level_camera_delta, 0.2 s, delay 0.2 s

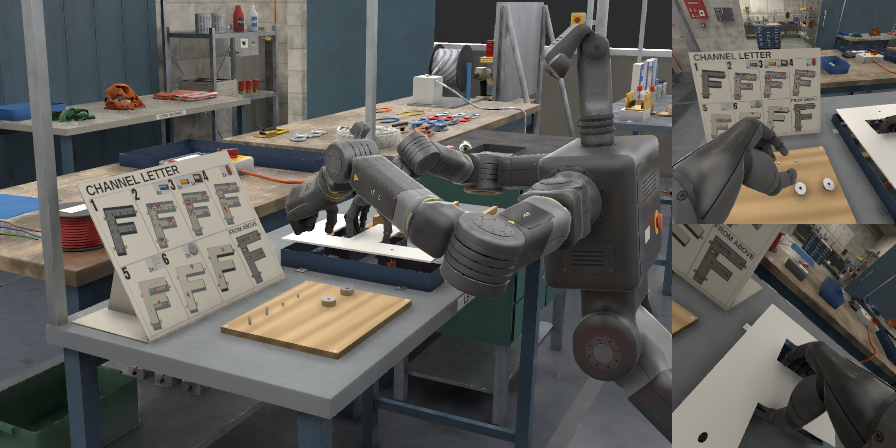R 76 508 1824, -1 100 -1, -88 0 48, 67, tips 15 6 124, 21 88 125, 4 88 125, -12 88 122, -28 85 109. L -30 402 1507, 19 82 54, 94 0 -33, 11, tips 15 -28 125, 15 -66 126, 6 -43 74, -10 -40 66, -21 -39 60. Base. Camera 566, 0 25 97, 100 -1 0

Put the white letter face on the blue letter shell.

R500510500500500500485t500519499i500490500m500494499r500498500 L500500500500500500501t500500500i499501500m500500500r500499500l500500500
